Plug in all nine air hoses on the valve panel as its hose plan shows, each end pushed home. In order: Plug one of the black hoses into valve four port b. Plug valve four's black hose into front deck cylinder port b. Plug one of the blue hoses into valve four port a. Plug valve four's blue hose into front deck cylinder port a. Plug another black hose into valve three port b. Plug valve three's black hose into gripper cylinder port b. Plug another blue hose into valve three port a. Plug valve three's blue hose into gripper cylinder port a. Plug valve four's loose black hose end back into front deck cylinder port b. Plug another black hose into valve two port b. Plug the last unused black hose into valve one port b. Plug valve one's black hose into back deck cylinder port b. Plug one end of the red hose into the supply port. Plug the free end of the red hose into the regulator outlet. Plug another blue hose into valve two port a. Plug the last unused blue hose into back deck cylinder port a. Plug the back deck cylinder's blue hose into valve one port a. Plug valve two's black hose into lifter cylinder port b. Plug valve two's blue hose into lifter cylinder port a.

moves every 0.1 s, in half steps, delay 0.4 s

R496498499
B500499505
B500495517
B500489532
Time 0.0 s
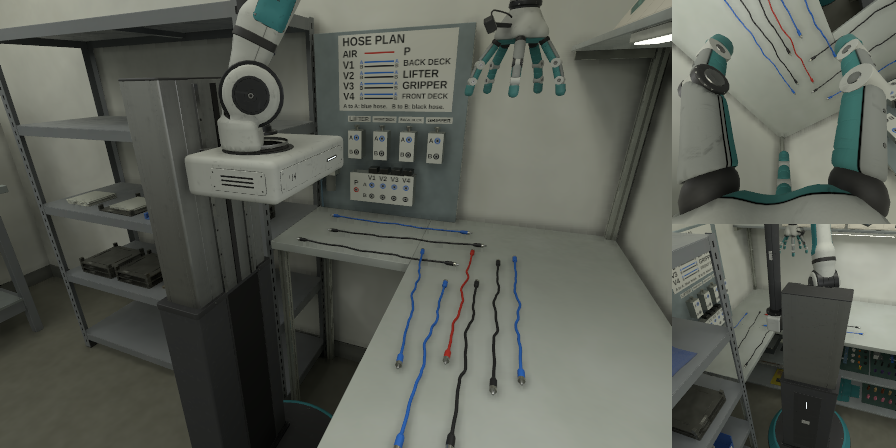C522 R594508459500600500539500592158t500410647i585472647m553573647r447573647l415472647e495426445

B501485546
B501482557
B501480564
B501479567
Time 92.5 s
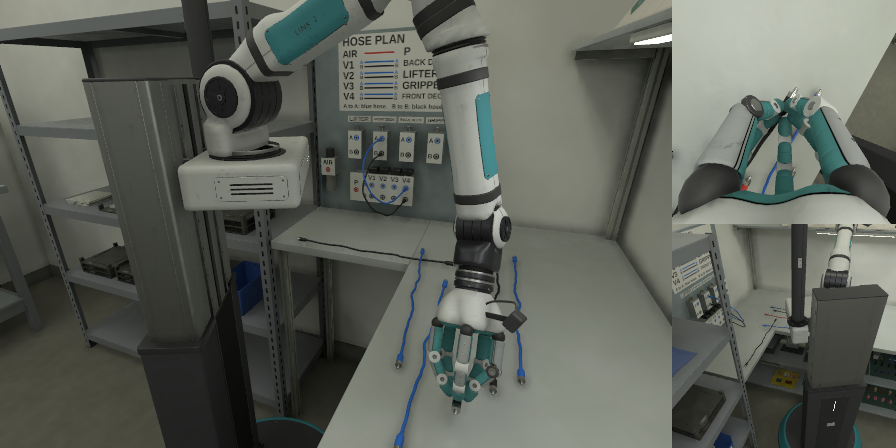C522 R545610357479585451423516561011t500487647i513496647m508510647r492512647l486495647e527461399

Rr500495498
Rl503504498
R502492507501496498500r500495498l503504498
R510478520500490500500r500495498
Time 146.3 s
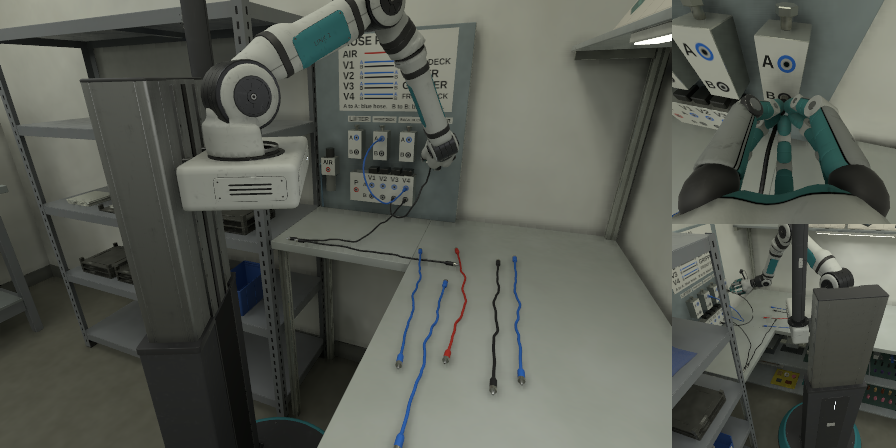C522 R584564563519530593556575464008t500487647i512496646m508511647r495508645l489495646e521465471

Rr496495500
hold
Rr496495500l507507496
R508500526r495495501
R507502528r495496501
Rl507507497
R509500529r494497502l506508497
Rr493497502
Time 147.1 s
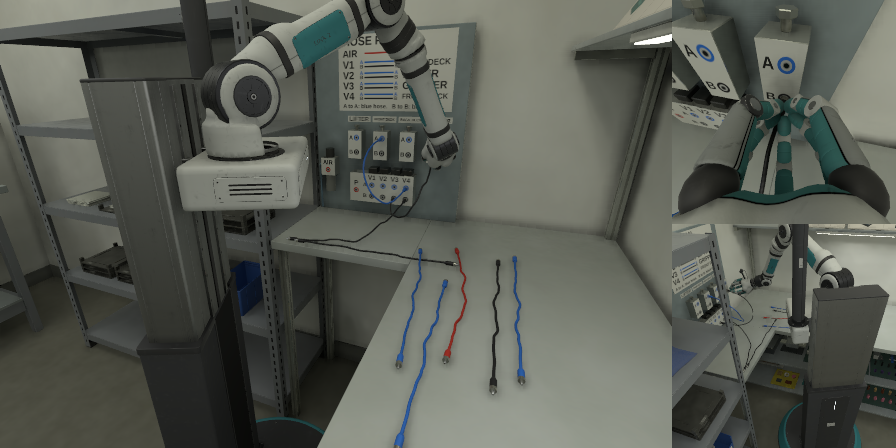C522 R584564563519531593556575464009t500487647i512496646m508511647r494509645l488496646e521464471

Rr493498502
Rr492498502l506508497
Rr492499503
hold
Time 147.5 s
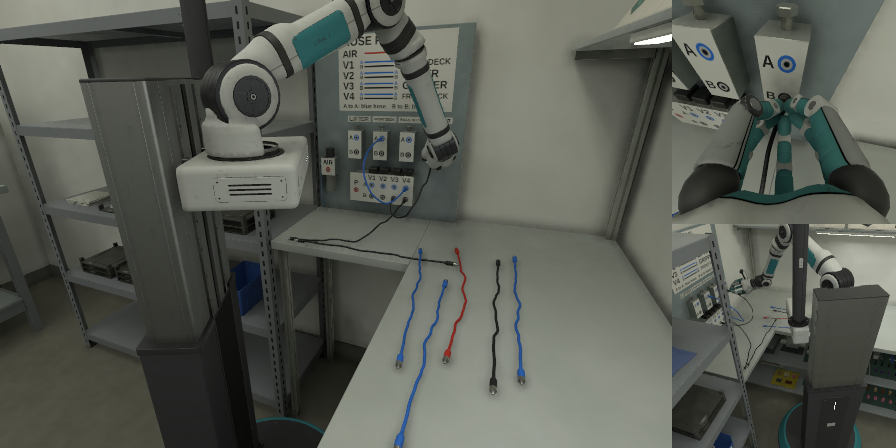C522 R584564563519530593556575464008t500487647i512496646m508511647r495508645l489496646e521465471

R509502529r491499503l505508497
R506502529r491500503
R506502529
Rr490500504l505508498
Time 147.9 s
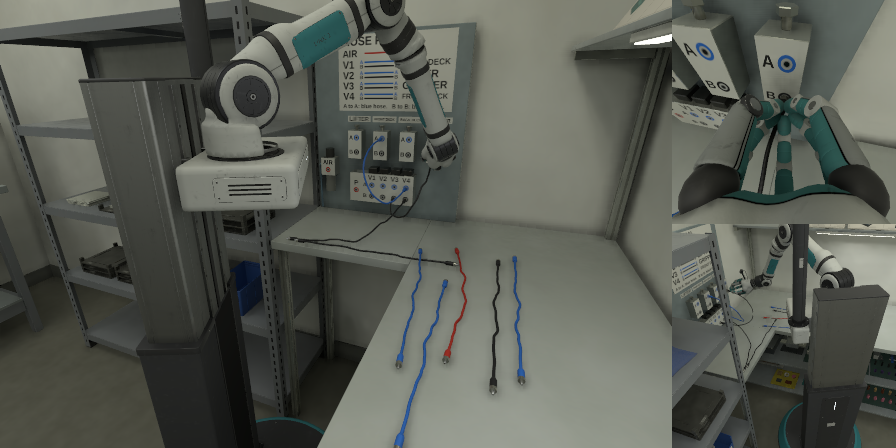C522 R584564563519530593556575464008t500487647i512496646m508511647r494509645l488496646e521465471

Rr489501504
hold
Rr489501504
hold
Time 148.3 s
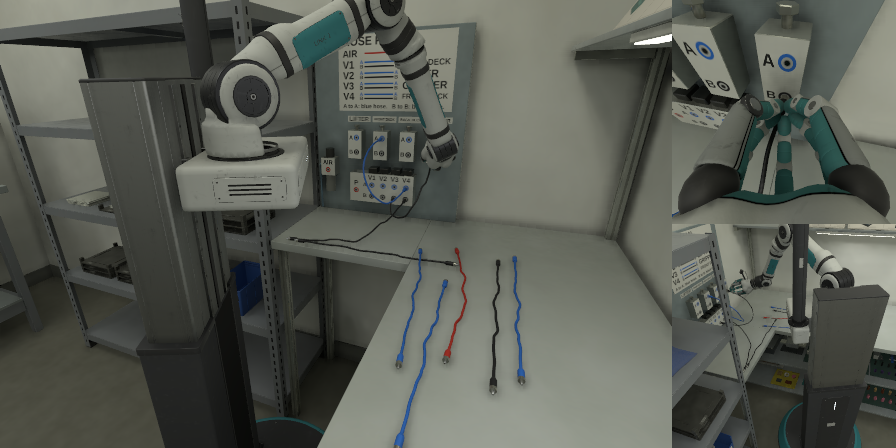C522 R584565563519530593556575464009t500487647i512496646m508511647r494509645l489496646e521465471

Rr489500504
Rl506506496
Rr489500504
hold
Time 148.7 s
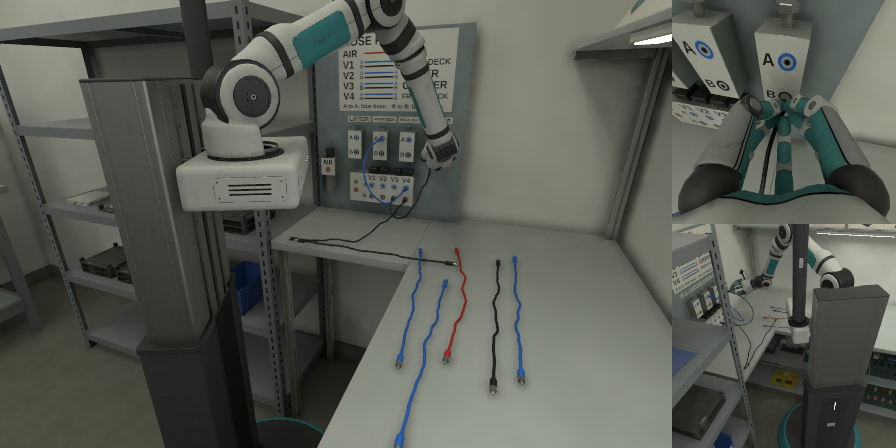C522 R584565563519531593556575464010t500487647i512496646m508511647r493510646l487497648e521465471

R506496529r489501504
Rl507505495
R506496529l508505495
hold
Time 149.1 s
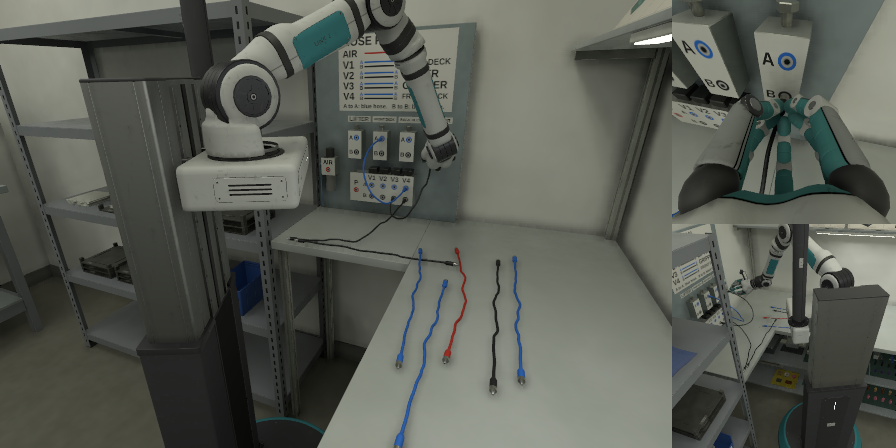C522 R584565563519531593555575464010t500487647i512496646m508511647r492510646l486497648e521465471

hold
R506494529r490501505l509505495
R506492529r490502505
Rl510504495
R505492531l510504494
Rr491502504l511504494
R505494531
Rr492502504l511504494
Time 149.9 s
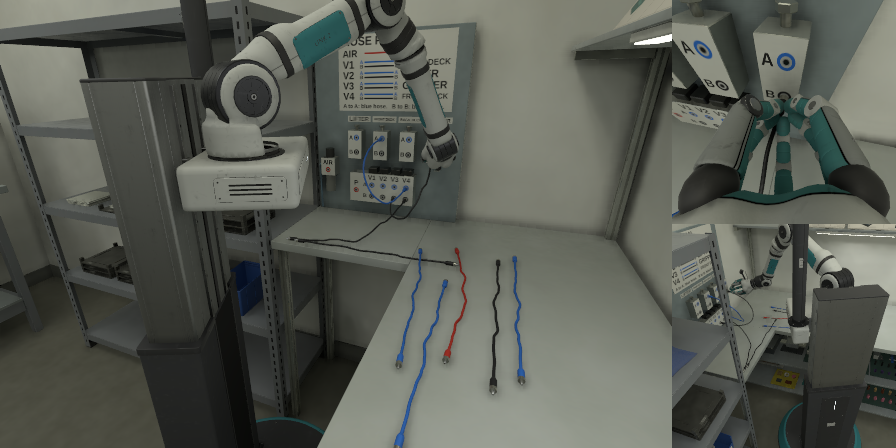C522 R585565563519531593555575463010t500487647i512496646m508511647r491510647l486497648e521465471

Rr492503504l512503493
Rr493503504
R503496522l512503493
R504498518l511503494
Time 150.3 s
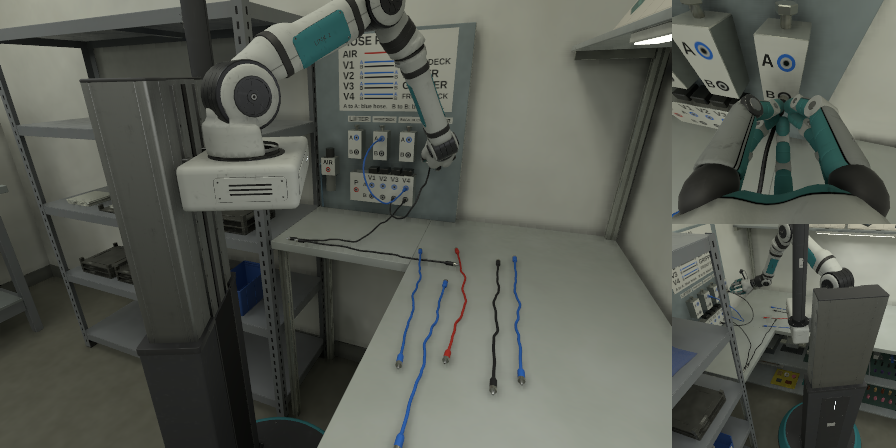C522 R584565563519531593555575463010t500487647i512496646m507511647r491510647l486497647e521464471

R503502520r496504504l499500501
R503498527l496499503
R502498524r498502501l495498503
R498496513r501498499l491497506
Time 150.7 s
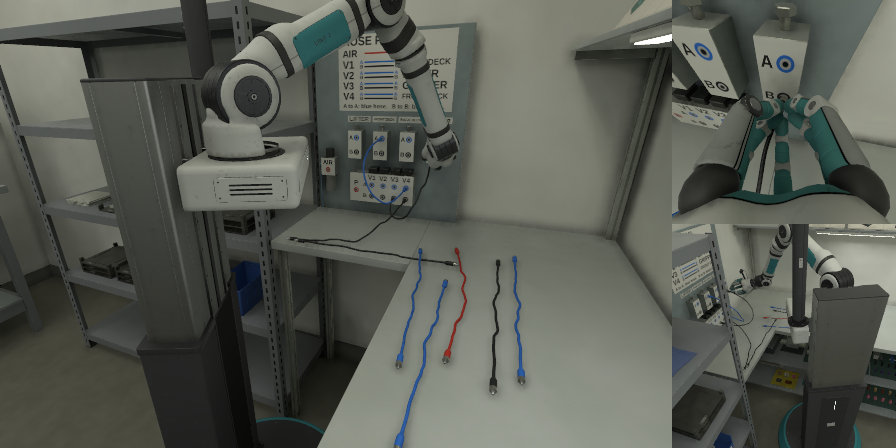C522 R585564563520531593556575464011t500487647i512496646m507511647r489509647l493497644e521464471

Rr503497498l488496507
R496498505r504496498l486496508
Rr505495497l485496507
Rr505494496l484497507
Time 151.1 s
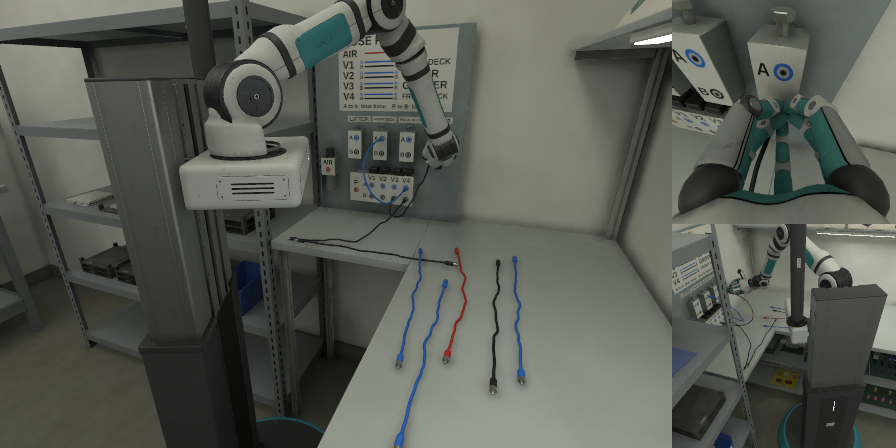C522 R586564567520530593556575464016t500486647i512496646m507511647r485516651l497499642e521466472

Rr506492495l483497507
Rr505491494l485499506
Rr504491495l486500506
Rr502492495l489502503
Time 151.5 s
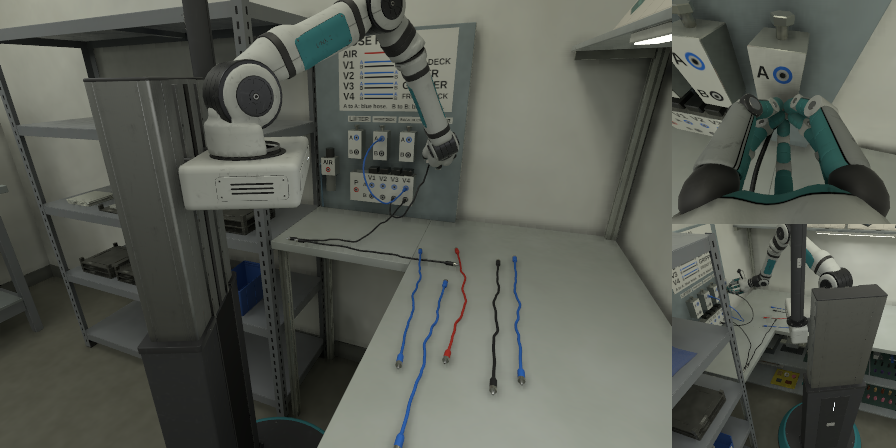C522 R586564567520529594556575465016t500485648i512496646m507511647r489516650l492495645e521466472

Rr501492497l496504501
Rr500492497l501504499
R495496496l505504498
R498496496r499493497l507504497
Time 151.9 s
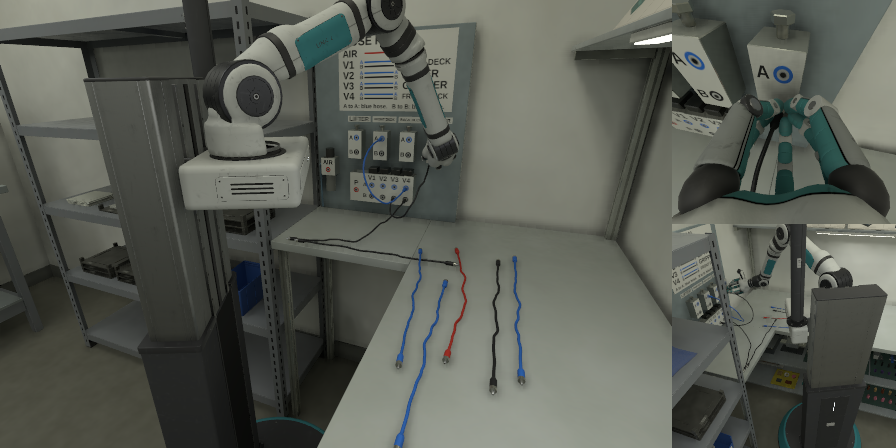C522 R586564568520529594556575465010t500487647i512496646m508510647r494512646l478492651e521466472

R498496496l509505496
Rr498493497l511505495
R498496496r497492498l512505495
Rl514506494
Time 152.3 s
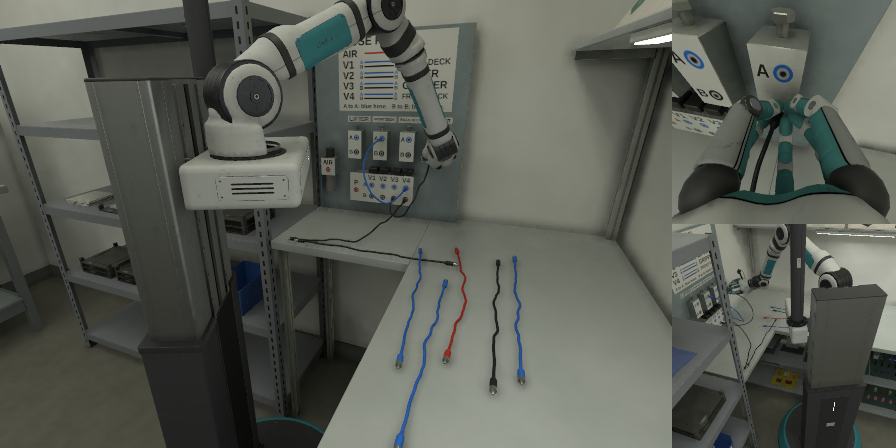C522 R586564567520529594556575465010t500487647i512496646m508510647r495511646l477494651e521466472

Rr496492498l515506493
Rl516507492
Rr495492498l517507491
Rm499501499r494492498l518508490
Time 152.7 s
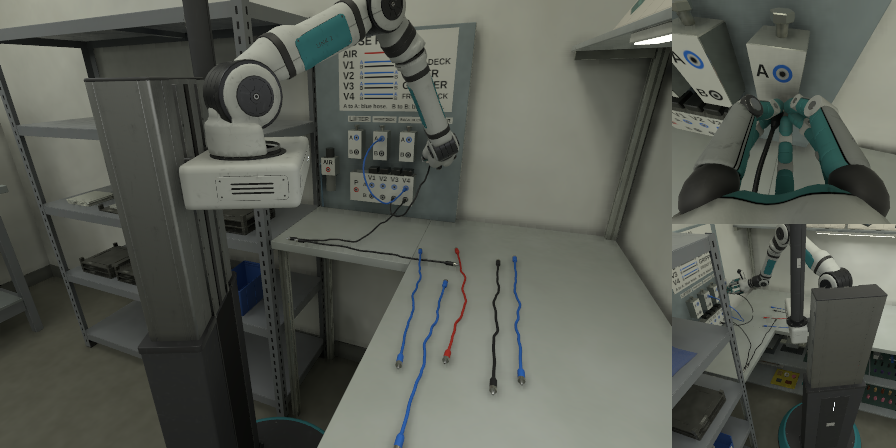C522 R586564567520529594556575465010t500487647i512496646m509510647r495511646l479493650e521466472

R498494496t500496500i504499500m501503499r491495498l515507489
Rt500493500i507498500m503506499r487499498l512506489
R498494496t500490500i510497500m505508500r484502498l508505489
R499494494t500489500i511496501m506510501r481506499l503504491
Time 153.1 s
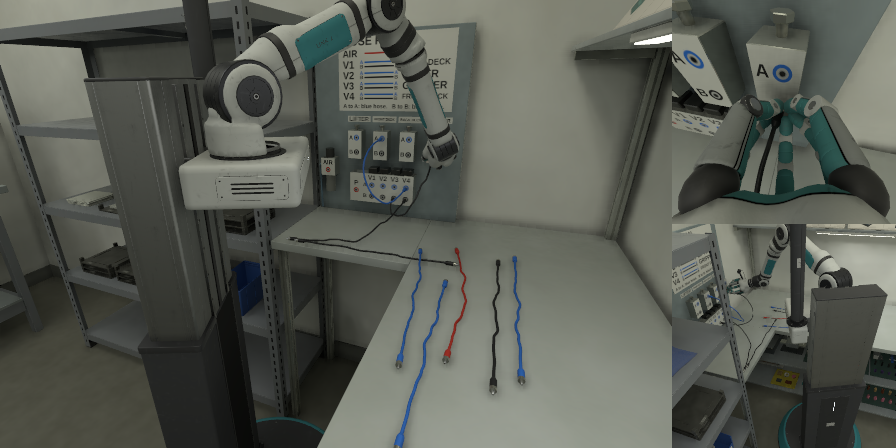C522 R586564567520529594556575465010t500487647i512496646m509510647r496511646l480493650e521466472

R499494492t500489500i511496501m507510501r481507499l496503494
R498494493m505507500r486507499l489500499
R498492493r493507500l487499502
R498492489r505504502l488498504
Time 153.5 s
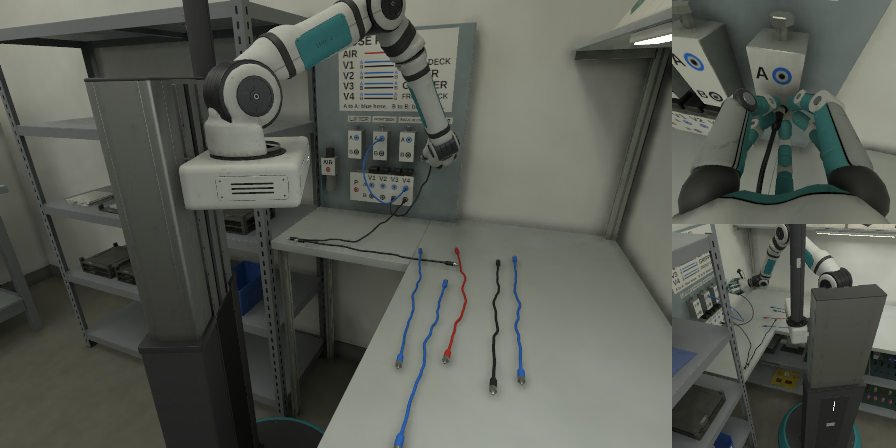C522 R587563567520529594556575465029t500477647i521493646m513518646r485517645l487495641e521466472

R499490484r509502502l490498505
R498490483r509500502l494497505
R495492486l498497504
R494496491l501498503
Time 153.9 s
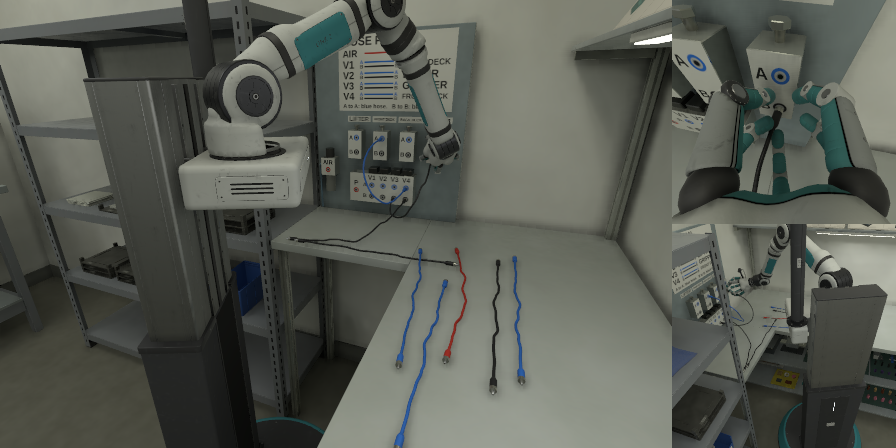C522 R587563566520529594556575465049t500470647i528491647m518524647r473525645l475494640e521464471

R496496495
hold
hold
R497498498i499501500
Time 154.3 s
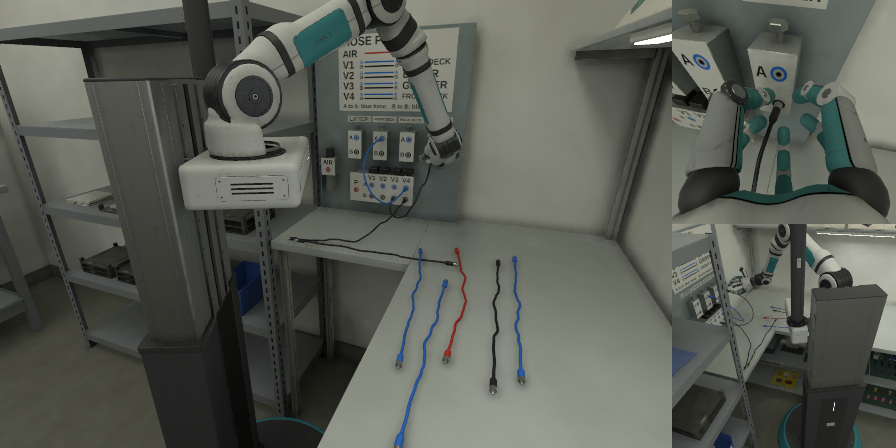C522 R586562563520529594556575465045t500469647i529490647m518525647r481525647l470491646e521463469

R494504501t500504500i496502500m498497500r503497500l504501500
R489510504t500504499i493502498m496495498r504495498l506502498
R488514506t500517492i477507487m486481488r514481488l523507488
R488518506t500502500i499500500m499499500r501499500l501500500
R488516506t500505498i493502497m496495497r504494497l506502497
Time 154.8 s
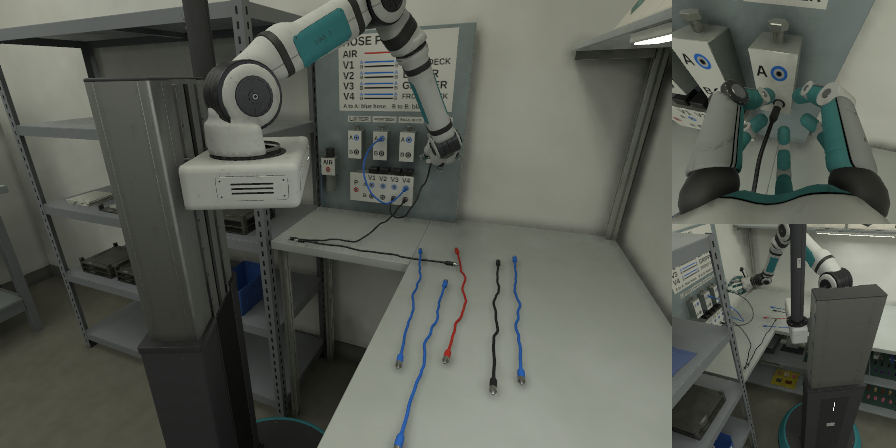C522 R586562563520529594556575465044t500470647i528491647m518524647r482524647l471491647e521463470

R489512504t500512494i484505491m490487491r509486491l516506491
R495506506t500496502i507498503m504505503r496505503l494498503
R501500508m506508506l490497506
R500498507i517495508r490512508l485496508
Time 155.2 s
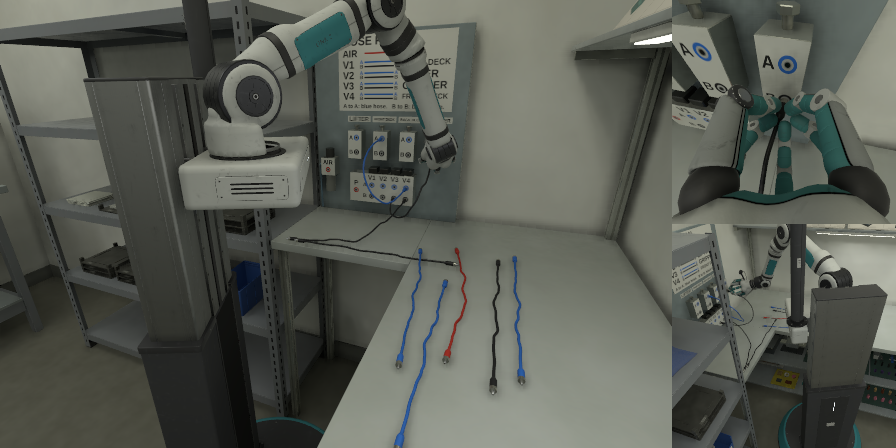C522 R584566565520529594556575465024t500478644i518494643m511516643r489516643l481494643e521466472

Ri508498503r495506503l492498503
Rr499501501l498499501
Rt500501500i498501500m499499500r502498499l503501499
Rt500505500i495501500m497496500r503495499l506502499
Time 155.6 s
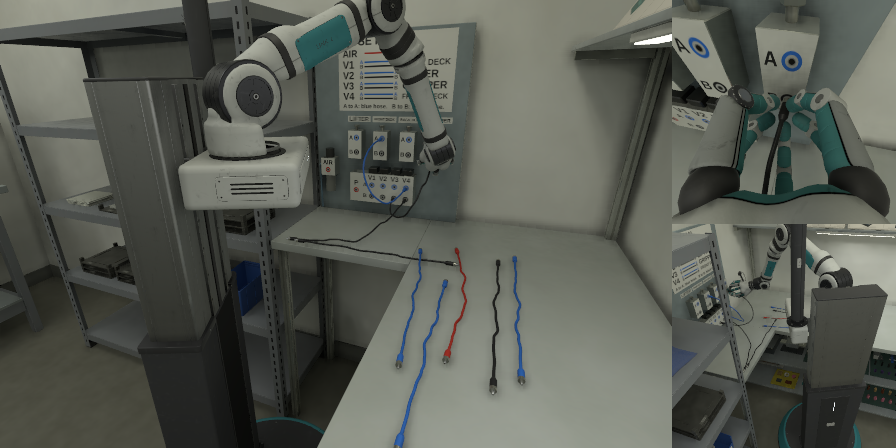C522 R584567567520529594556575465032t500475646i522493646m514519646r486520646l477493646e522467473

Rr503495500l505502500
Rt500504500i495501500m497496500r503496500l505502500
Rt500504500i495502500m497496500r503496500l504502500
Rt500504500i495502500m497496500r503496500l505502500
